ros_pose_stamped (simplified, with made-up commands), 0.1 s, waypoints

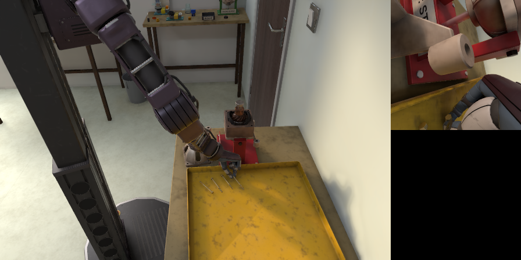R 391 -234 20, 7 -42 -91, 98 17 0, 0, tips 13 33 104, 14 45 105, 5 38 52, -8 36 47, -18 35 42. Base. Camera 53 -822 767, 26 74 -62, 93 -36 -4
pose: {position: {x: 0.3912, y: -0.2343, z: 0.0196}, orientation: {x: 0.627, y: 0.748, z: -0.141, w: 0.165}}
gripper: {position: 0.0000}
thumb: {thumb_x: 0.0134, thumb_y: 0.0331, thumb_z: 0.1041}
index: {index_x: 0.0140, index_y: 0.0451, index_z: 0.1055}
middle: {middle_x: 0.0054, middle_y: 0.0377, middle_z: 0.0525}
ring: {ring_x: -0.0081, ring_y: 0.0360, ring_z: 0.0468}
little: {little_x: -0.0184, little_y: 0.0354, little_z: 0.0425}
base: {forward: 0.0000, left: 0.0000, turn_left: 0.000}

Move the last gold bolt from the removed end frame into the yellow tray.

pose: {position: {x: 0.3910, y: -0.2321, z: 0.0170}, orientation: {x: 0.627, y: 0.750, z: -0.134, w: 0.162}}
thumb: {thumb_x: 0.0154, thumb_y: 0.0440, thumb_z: 0.1001}
index: {index_x: 0.0158, index_y: 0.0334, index_z: 0.1002}
middle: {middle_x: 0.0054, middle_y: 0.0377, middle_z: 0.0532}
ring: {ring_x: -0.0082, ring_y: 0.0362, ring_z: 0.0466}
little: {little_x: -0.0180, little_y: 0.0345, little_z: 0.0431}
base: {forward: -0.0003, left: -0.0004, turn_left: 0.000}
